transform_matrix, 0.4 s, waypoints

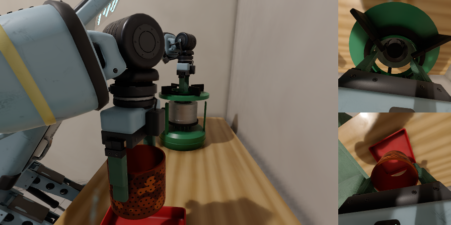R 353 -481 180, 0 -1 -100, 52 85 -1, 96. L 607 5 245, 0 0 -100, 51 86 0, 91. Base. Camera 334 -757 361, 25 93 -26, 97 -26 1
right matrix: -0.854 0.521 -0.003 0.353 0.521 0.854 -0.005 -0.481 0.000 -0.006 -1.000 0.180; gripper: 0.096
left matrix: -0.857 0.515 -0.004 0.607 0.515 0.857 -0.001 0.005 0.003 -0.003 -1.000 0.245; gripper: 0.091
base: 0.000 0.000 0.000

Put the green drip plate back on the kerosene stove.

right matrix: -0.854 0.521 -0.003 0.352 0.521 0.854 -0.005 -0.480 0.000 -0.006 -1.000 0.180; gripper: 0.086
left matrix: -0.858 0.514 -0.005 0.606 0.514 0.858 0.000 0.006 0.004 -0.002 -1.000 0.215; gripper: 0.097
